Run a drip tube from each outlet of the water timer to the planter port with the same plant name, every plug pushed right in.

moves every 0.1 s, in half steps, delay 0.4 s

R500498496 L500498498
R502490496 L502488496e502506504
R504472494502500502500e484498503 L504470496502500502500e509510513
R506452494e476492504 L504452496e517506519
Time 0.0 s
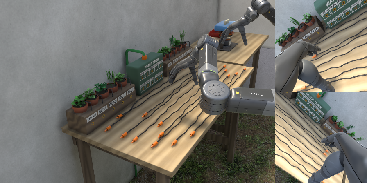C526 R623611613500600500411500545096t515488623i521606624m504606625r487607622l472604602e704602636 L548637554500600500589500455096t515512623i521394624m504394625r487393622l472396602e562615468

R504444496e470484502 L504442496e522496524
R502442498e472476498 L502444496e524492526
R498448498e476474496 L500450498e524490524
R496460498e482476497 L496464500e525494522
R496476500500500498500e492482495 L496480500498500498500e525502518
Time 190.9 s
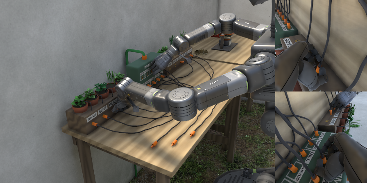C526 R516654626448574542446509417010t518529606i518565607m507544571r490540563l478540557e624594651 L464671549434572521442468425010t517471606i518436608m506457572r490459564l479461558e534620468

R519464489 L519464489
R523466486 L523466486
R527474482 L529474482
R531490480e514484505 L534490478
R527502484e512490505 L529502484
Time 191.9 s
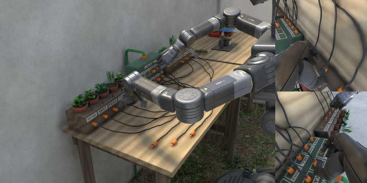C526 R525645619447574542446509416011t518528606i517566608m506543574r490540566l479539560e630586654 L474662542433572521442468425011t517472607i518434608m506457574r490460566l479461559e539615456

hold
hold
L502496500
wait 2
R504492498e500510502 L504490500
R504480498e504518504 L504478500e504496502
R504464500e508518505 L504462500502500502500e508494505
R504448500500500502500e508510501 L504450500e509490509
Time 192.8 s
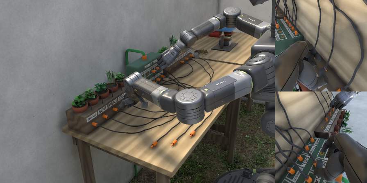C526 R525645619448574542446509416011t518528606i517566608m506543574r490540566l479539560e630586654 L474663542434572521442468425011t517472607i518434608m506457574r490460566l479461559e539615456

R504440500e508502497 L504440500e509482511
R502442500e504494494 L502440500e507478513
R502452500e503490492 L502452500e505476512
R502460500e501486492 L502460500e505474510
R502460500e503484492 L502460500e505474510
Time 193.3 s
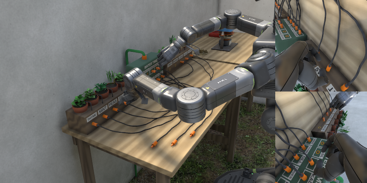C526 R526639619447574542446509416011t518528606i517566608m506543574r490540566l479539560e631589655 L474656542433571522442469425011t517472607i518434608m506457574r490460566l479461559e540614457

R502458500e501484490 L502456502e505472510
R502456500e501486490 L504456500e505472512
R502456500500500500500e501484490 L502456500e505472512
R504458500e499488490 L502456500e505474512
R502462502e499492490 L502460502498500500500e505476514
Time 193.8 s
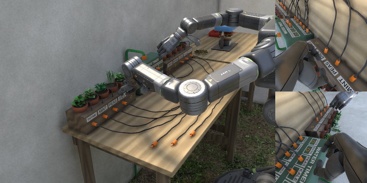C526 R526627619447574542446509416011t518528606i517566608m506543574r490540566l479539560e633586653 L474644542433571522442469425011t517472607i518434608m506457574r490460566l479461559e542607459

R502472502e499500488 L504470502e507482515
Re499512490 Le507496513
R504494500500500500500
hold
L502494500
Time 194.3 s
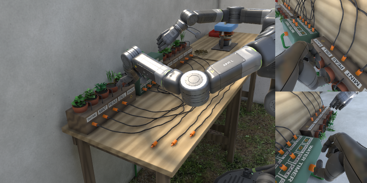C526 R526616619447574542446509416011t518528606i517566608m506543574r490540566l479539560e633582651 L474634542433571522442469425011t517472607i518434608m506457574r490460566l479461559e543601462

hold
hold
R518504503500508500500 L506500494502492500500
R531514508500518502500 L511504487504484500500
R549524514500528502500 L517510481504476500500
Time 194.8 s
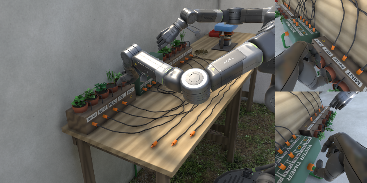C526 R525615619448574542446509416011t518528606i517566608m506543574r490540566l479539560e633584650 L474633542433572521442468425011t517472607i518434608m506457574r490460566l479461559e544600463

R559526516500534502500 L520510477506472502500
R565530519500538502500 L522514475508468503500
R565532519500540504500 L520514471508466503500
R563534520500540504500 L522516471508466503500
R563532520500540502500 L520516473508466503500
